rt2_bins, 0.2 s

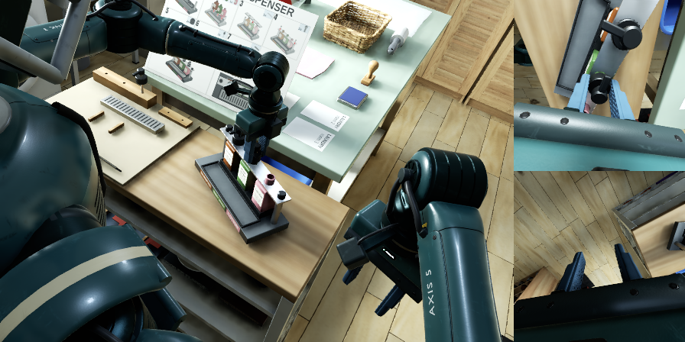R 359 -340 1076, 0 0 -100, 1 100 0, 46. L 534 48 934, 0 -2 -100, 100 1 0, 30. Base. Camera 5 -396 1536, 57 46 -69, 73 -66 16

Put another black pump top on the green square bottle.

0 128 128 128 128 128 128 149 128 128 128 130 127 41 254 128 128 128
